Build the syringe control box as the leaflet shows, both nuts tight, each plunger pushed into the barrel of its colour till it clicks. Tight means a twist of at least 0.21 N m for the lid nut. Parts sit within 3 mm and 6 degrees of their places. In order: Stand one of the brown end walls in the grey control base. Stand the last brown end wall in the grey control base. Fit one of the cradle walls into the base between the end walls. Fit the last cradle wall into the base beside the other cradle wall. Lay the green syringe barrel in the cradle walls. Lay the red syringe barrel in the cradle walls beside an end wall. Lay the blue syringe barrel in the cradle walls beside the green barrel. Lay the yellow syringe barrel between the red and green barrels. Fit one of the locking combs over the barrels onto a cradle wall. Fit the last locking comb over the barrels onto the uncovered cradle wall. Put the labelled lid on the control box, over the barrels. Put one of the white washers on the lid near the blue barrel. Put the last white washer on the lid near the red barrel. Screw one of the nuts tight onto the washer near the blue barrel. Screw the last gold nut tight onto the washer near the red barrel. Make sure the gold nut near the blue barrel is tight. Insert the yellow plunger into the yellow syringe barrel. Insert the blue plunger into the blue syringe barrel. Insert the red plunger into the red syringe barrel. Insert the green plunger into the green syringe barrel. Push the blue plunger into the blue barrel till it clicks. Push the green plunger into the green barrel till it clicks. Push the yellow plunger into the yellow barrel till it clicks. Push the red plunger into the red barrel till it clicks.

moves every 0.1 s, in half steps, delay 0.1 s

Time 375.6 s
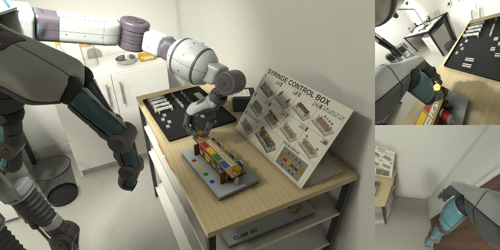C533 R464548310500600501599500487119t521486652i530630654m506630655e360553253 L501657479500600501598500480019t522462653i534424655m509420654e442573530

L500500500500408500500m500500499
L501498502500392500500t500503500i499499500m500498500e459512555
L499498503497388499500t500502500i499499499m500498500
L498496501496386499500m500499500e436504580
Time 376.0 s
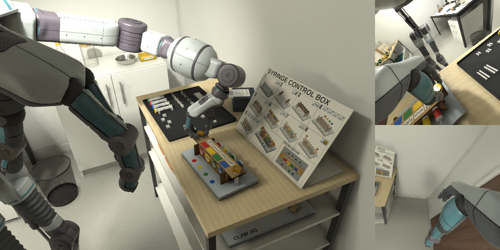C533 R464548310500600501599500487119t521486652i530630654m506630655e360554253 L502657479500600502594499535022t522463653i535421655m509419654e437575536

L498498501496386499500m500501500
L500496500496388499500i500501500
L496500501496390499500e417488588
L498498501495398497500m500501500
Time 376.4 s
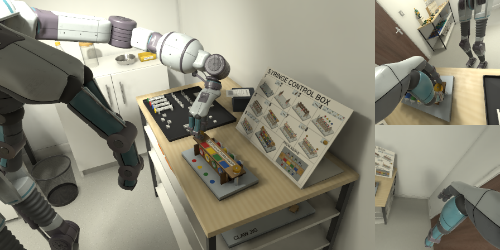C533 R464548310500600501599500487119t521486652i530630654m506630655e359553253 L501657479499600502539498592024t522464653i534420654m509419654e423576553

L498496501495406497500e436464567
L497498499497418497500
L497498499497430497500
L497500499497438499500
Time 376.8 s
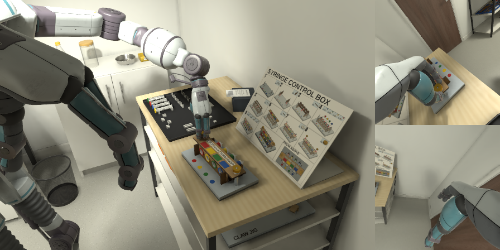C533 R464548310500600501599500487119t521486652i530630654m506630655e360554253 L501657480498600501472498596024t522464653i534421655m509420654e411569566

L497500499497442499500
L499500498499444498500e474500517
L497498499499444498500e470522512
L497498497499442498500e470538506
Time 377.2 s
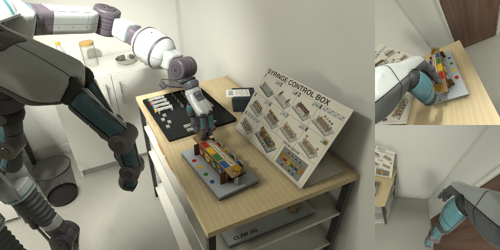C533 R464548310500600501599500487119t521486652i530630654m506630655e360554253 L501657479498600500434499575024t522465653i534421654m509420654e405567571

L499500498499442498500e473550501
L499500498501438497500
L499502498501432497500
L504496499501426497500
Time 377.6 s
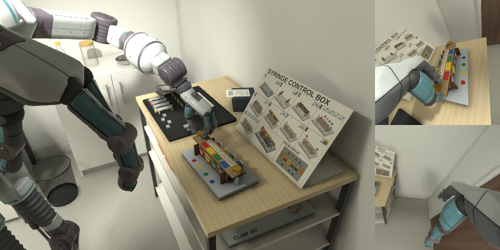C533 R464549310500600501599500487119t521486652i530630654m506630655e360554253 L500657479498600499409499541024t522465653i534421654m509420654e400576571

L502500499502416499500
L501500496502400499500
L501500496504390499500i500499500
L501500497504388501500i500497500m500499500e560568415
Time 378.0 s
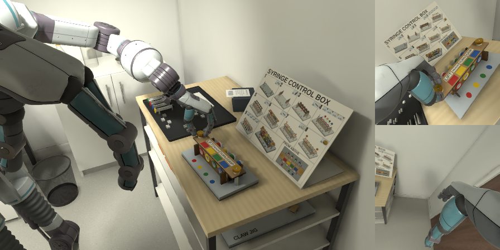C533 R464548310500600500599500487119t521486652i530630654m506630655e360554253 L501657479499600497402499481024t522465653i534421654m509420654e403586565

L501500497504416501500
L501498497504460501500
L497500499504488501500
Le509496495
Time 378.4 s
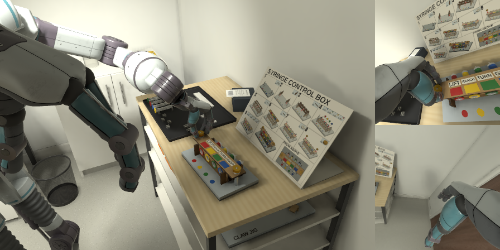C533 R464549310500600501599500487119t521486652i530630654m506630655e360553253 L501657479500600498428499430026t522465653i534419654m509419654e411596553

hold
Lt500501500
Lt499500500
L500502500500502500500t499497500i500503500m500503500
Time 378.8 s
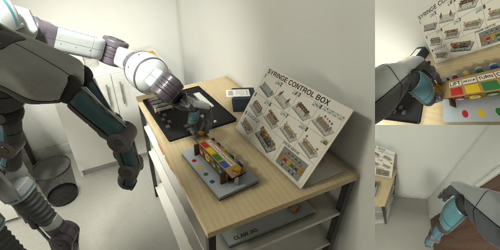C533 R464548310500600500599500487119t521486652i530630654m506630655e360553253 L501657479501600499429500429026t522465653i534419654m509419654e412596552

L501502502500506500500t500496500i500504500m500504500
L499502503500510500500t500496500i500504500
L498500501500514500500t500501500i500505500m500499500
L500502500500540500500t500493498i499502499m500502499
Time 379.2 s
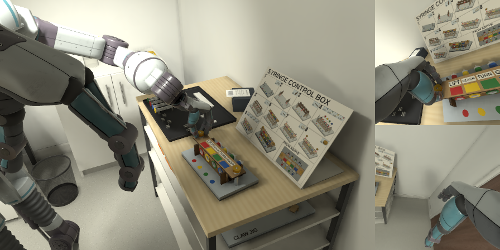C533 R464548310500600501599500487119t521486652i530630654m506630655e360553253 L501657479500600499427500432021t522463653i534422654m509421654e411595553

L500502500500578500500t501481495i499507498m499508497
L497500503500600500500t503470490i498511496m499514495e451432575
L497500505497604499500t502470489i498512496m499513495
L500500506496598499500i498513495m499514494
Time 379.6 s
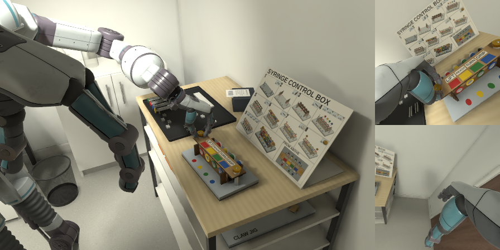C533 R464549310500600501599500487119t521486652i530630654m506630655e360553253 L501657478499600501404499473017t523461653i534424654m509422654e405587563

L502500506496584499500t501473490
L502500506497572499500t500474491i498513496
L502500506497568499500t499475491i498512496m500513495e501458515
L504500505498564501500i498511497e515450508
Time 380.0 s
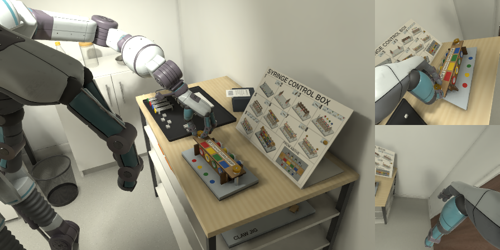C533 R464548310500600501599500487119t521486652i530630654m506630655e360553253 L500658479499600501406499535015t524459653i534425654m508422654e400577570

L504500505498558501500t498477491i498509497e524448503
L506500504498554501500t498478492m500512495e526460496
L506500504498556501500t497479493i498508497
L506500504498558501500t497480493m500511496
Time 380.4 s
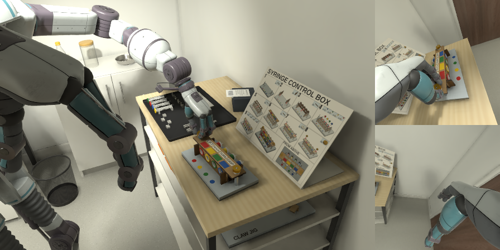C533 R464549310500600500599500487119t521486652i530630654m506630655e360553253 L500658479500600501430499572015t524459653i534426654m508422654e404568571

L505500503499560503500
L504500501499560503500t497480493
L506500500500566500500
L506500498500580500500e553522455
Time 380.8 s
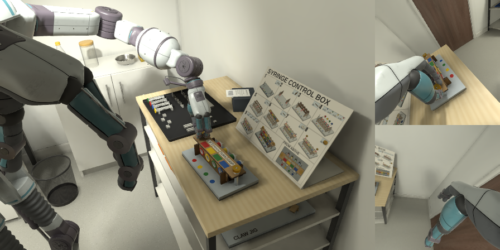C533 R464548310500600500599500487119t521486652i530630654m506630655e360553253 L500658480499600500466499594015t523459653i534425654m508422654e408570567

L506500498501592502500
L508500498501602502500
L507500496501608502500e583514414
L504500494503612501500e585502407
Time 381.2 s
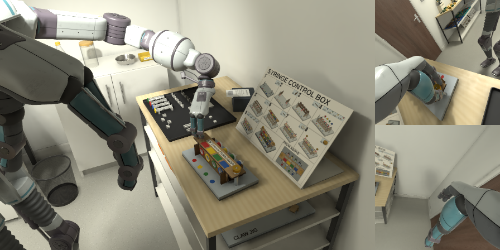C533 R464548310500600500599500487119t521486652i530630654m506630655e360554253 L501658480500600500529500596015t523459653i534426654m508422654e420575557

L504500492504612501500t496480493i498507498
L504500492504614501500
L501500491504614501500e562490421
L501500491504614501500e552480434
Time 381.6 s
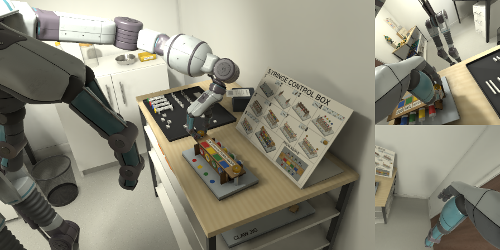C533 R464548310500600500599500487119t521486652i530630654m506630655e360553253 L501658480501600499589499545016t522460653i533426654m508422654e434575540

L499500490504606501500e540480449
L499500490504568501500
L498500492503526501500t496480493i499507498
L498500494
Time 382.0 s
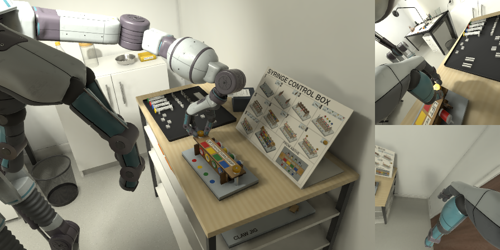C533 R464549310500600500599500487119t521486652i530630654m506630655e360553253 L502657480501600500598499478016t522460653i533425654m508422654e442571530

hold
Lt497485496i499505499m500509497
L498500494500498500500t499495499i499501500m500503499
L498500494500494500500t501500500i500499500m500500499
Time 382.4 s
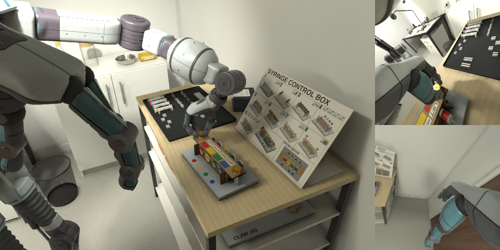C533 R464548310500600500599500487119t521486652i530630654m506630655e360553253 L502657480500600500597500476016t521460653i534426654m508422654e442571530

L498500494500490500500t500500499m500499500
L501500496500480500500t500500499i500500499
L501500497500446500500t499500499i500500499m500499500
L499498498500410500500t499502500i499498500m500497500e474514536
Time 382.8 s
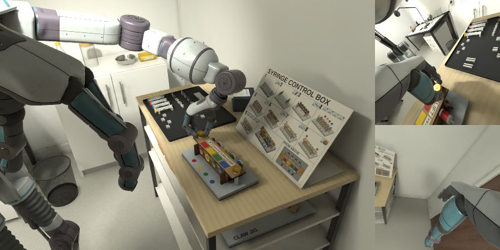C533 R464548310500600501599500487119t521486652i530630654m506630655e360553253 L502657479500600501599500484020t523462653i534423654m508420654e442572530

L498498501498390501500t499503500
L499498503498386501500i499499500m500499500e447508570
L499498503498388501500t500501500m500501500
L499496503497388499500
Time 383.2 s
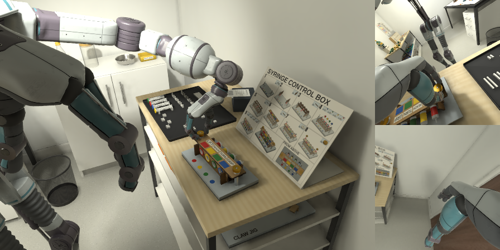C533 R464548310500600501599500487119t521486652i530630654m506630655e360554253 L501657479500600502585499553025t522465653i533421654m508418654e434575540

L498500501496386499500e417494593
L498498501495388497500i500501499
L498496501495398497500i500502499
L496498501495408497500e435468566
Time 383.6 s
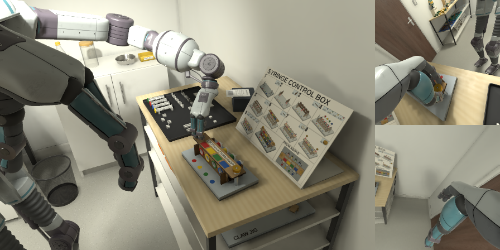C533 R464548310500600501599500487119t521486652i530630654m506630655e359553253 L501657479498600502519498598025t522465653i533421654m508419654e419574557

L498500501497418497500
L499500498497430497500i500501500
L499500498497438499500
L498500501497442499500
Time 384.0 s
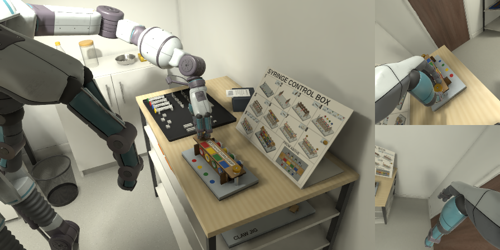C533 R464548310500600501599500487119t521486652i530630654m506630655e360553253 L501657479498600501460499592024t522465653i534421654m508419654e409568568

L497500499499444498500t500499500e474498517
L495500497499444498500i500500501e470520512
L497500497499442498500e471538507
L499500498499442498500e473550502
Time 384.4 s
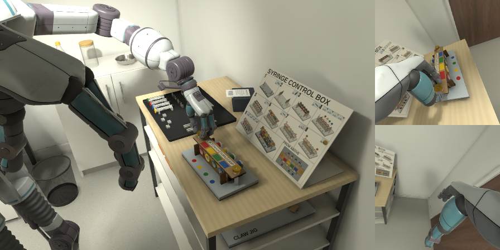C533 R464548310500600501599500487119t521486652i530630654m506630655e359553253 L501657479498600500427499568024t522464653i534422654m508419654e404568571

L499502498501438497500t500501500i500499500
L502498499501432497500
L502496499501426497500i500499499
L499500498502416499500
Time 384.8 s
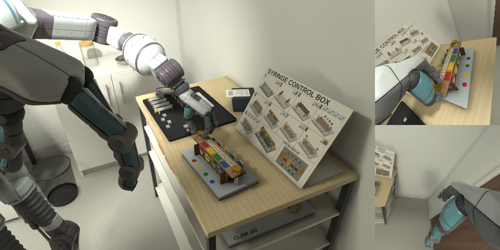C533 R464548310500600501599500487119t521486652i530630654m506630655e360554253 L501657479499600499404499529025t522465653i534421654m508419654e400577571

L501502496502400499500
L503502497503390501500
L501500497504388501500i500499501m501500500e560568415
L501500497506416500500
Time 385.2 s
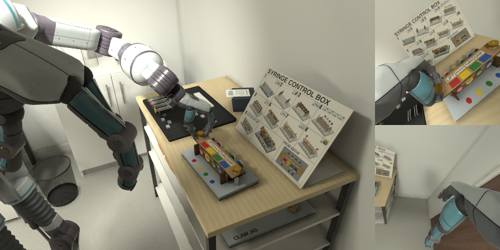C533 R464548310500600500599500487119t521486652i530630654m506630655e360554253 L501657479500600497408498461025t522465653i534420654m508419654e405589561

L501498497506458500500e533518460
L497502499
Lt500500501
hold
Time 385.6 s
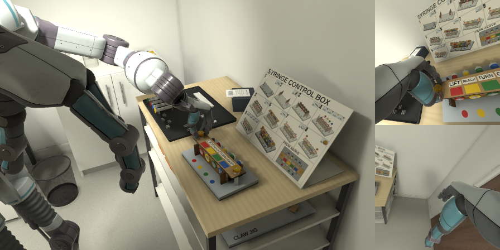C533 R464549310500600501599500487119t521486652i530630654m506630655e360554253 L501657479500600499429499429026t522465653i534419655m509419654e412595553

hold
L499500498500504500500t500498500i500502500m500502500
L499500498500508500500t500495500i500505500m500505500
L498500501500510500500t500494500i500505500
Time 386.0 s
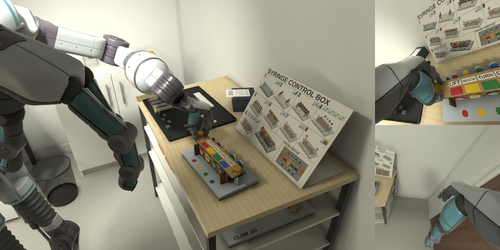C533 R464548310500600500599500487119t521486652i530630654m506630655e360553253 L501657479500600499428500430025t522465654i534419655m509419654e412595552

L500500500500520500500t500497499i500501499m500501499
L500502500500556500500t501489496i499504498m500505497
L499502503500590500500t501480493i498508497m499509496e454442570
L497500503497604499500t502473490i498512496m499513495
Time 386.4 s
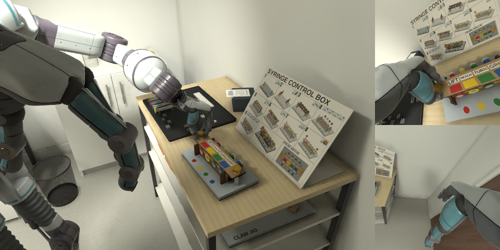C533 R464549310500600501599500487119t521486652i530630654m506630655e360553253 L501657478500600500416500446019t522462653i534423654m509421654e409592557

L499500504497604499500t502472490i498512496m499513495
L499500504496592499500i498513496m500514495
L501500504496578499500e481450532
L501500504496570499500t501473490
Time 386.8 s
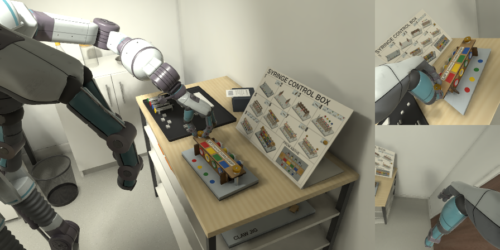C533 R463548310500600501599500487119t521486652i530630654m506630655e360554253 L500658479499600501401499516016t523459652i533424654m509422654e401579569

L501500504498566501500i498512496m499513494e504458511
L501500504498560501500t500474490i499511496e516454505
L503500503498556501500t500475491i499510497m499512495e525452500
L503500503498554501500
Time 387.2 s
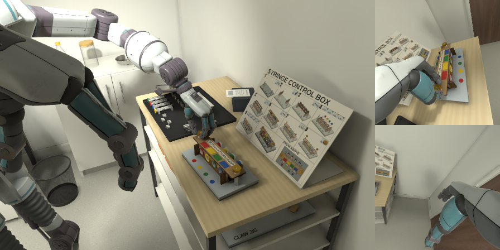C533 R464548310500600500599500487119t521486652i530630654m506630655e360553253 L500658479499600501420499560016t523460653i533424654m509422654e402570571

L503500503498554501500t500477492i498509497
L505500503498556501500
L505500503499558503500
L504500501501560502500t499478492m499511496e532512475
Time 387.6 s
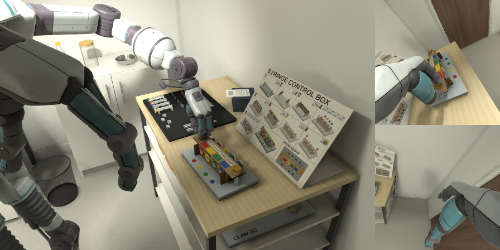C533 R464548310500600500599500487119t521486652i530630654m506630655e360554253 L500658479500600500449500586016t523460653i534424654m509422654e406568570

L504500501500568500500
L506500500500582500500
L506500498501592502500t498478492m500512495
L506500498501602502500e579518421
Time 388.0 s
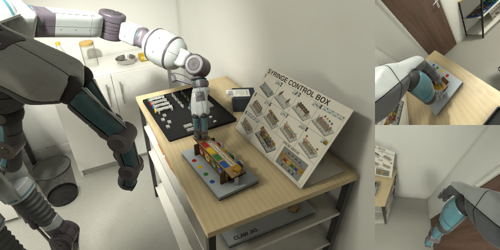C533 R464548310500600500599500487119t521486652i530630654m506630655e360554253 L501658480500600500497500600016t523460652i534424654m508422654e414572563

L505500496503610501500
L505500496503614501500e585502407
L504500494504614501500
L504500494504612501500
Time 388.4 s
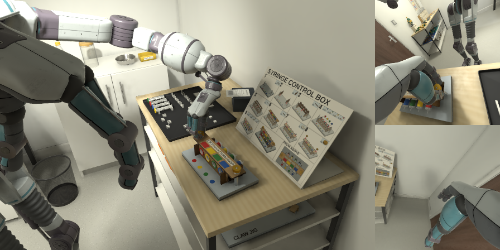C533 R464548310500600500599500487119t521486652i530630654m506630655e360553253 L501658480501600499567500574016t523460652i534425654m509422654e429574547

L502500493504612501500e559488422
L500500494504614501500t498477492
L500500494504600501500
L500500494504560501500
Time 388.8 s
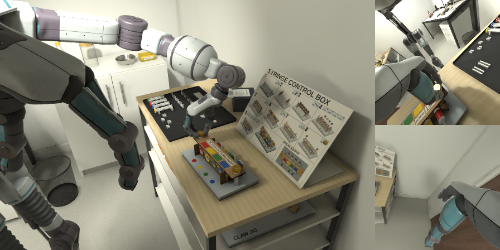C533 R464548310500600500599500487119t521486652i530630654m506630655e360553253 L502658480501600499600499502016t523460653i534425654m509422654e440572533

hold
hold
hold
L499500496500498500500t499484495i499506498m500508497
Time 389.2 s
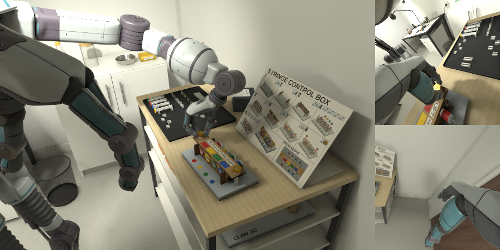C533 R464548310500600500599500487119t521486652i530630654m506630655e360553253 L502657480501600500597499476016t522460653i534425654m509422654e442572530

L501500496500494500500t500496499i500501499m500502499
L501500496500488500500t500501500i500499500m500499500e502496499
L499500498500478500500
L500500500500446500500t500501500i499500500
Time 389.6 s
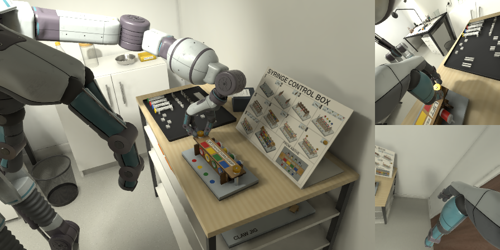C533 R464548310500600500599500487119t521486652i530630654m506630655e360553253 L502657479500600500598500480019t523461653i534423654m509420654e442571530

L500500500500410500500t500501500i499500500m500500499
L501498502498390501500t500502500i500499500m500499500e461514555
L501498502498386501500
L499498503498388501500e438504581
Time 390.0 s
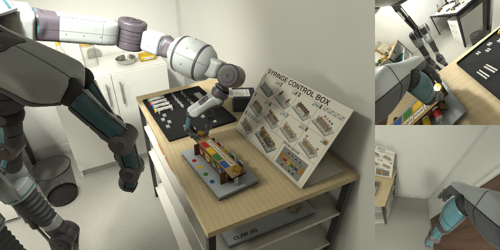C533 R464549310500600501599500487119t521486652i530630654m506630655e359553253 L502658479500600502594499535022t523463653i534421654m509420654e437574536

L498498501496388499500m500501500
L498498501496386499500e419492592
L498498501496388499500
L498496501495398497500
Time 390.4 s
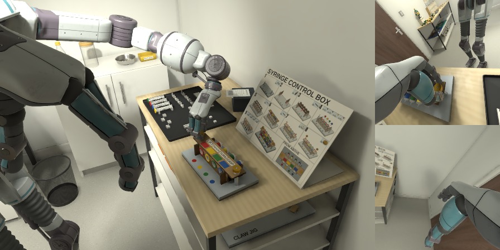C533 R464548310500600501599500487119t521486652i530630654m506630655e360554253 L502658479499600502539498592023t523464653i534421654m509420654e424574553

L496500501497408497500i499501499e435468566
L496500501497418497500t500499500
L497498499497430497500
L497500499497440499500i500501500
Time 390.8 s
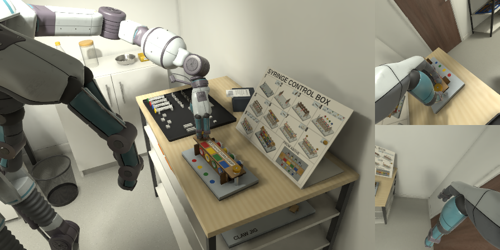C533 R464548310500600501599500487119t521486652i530630654m506630655e360553253 L501657480499600501472498596023t522464653i534421654m509420654e411568566

L500500500497444499500
L497500499497444499500
L497500497499444498500e473516513
L499498496499444498500e471538507
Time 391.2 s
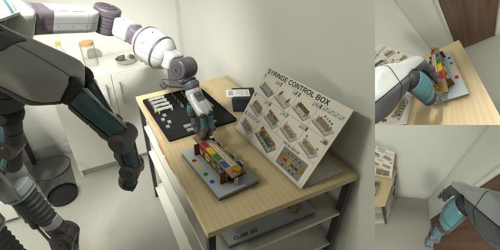C533 R464548310500600501599500487119t521486652i530630654m506630655e360553253 L501658480498600500434499575023t522464653i534421654m509420654e406565570

L499500498499444498500t500499499e472550503
L500500500501442497500e478550497
L499502498502434499500
L501498497502426499500
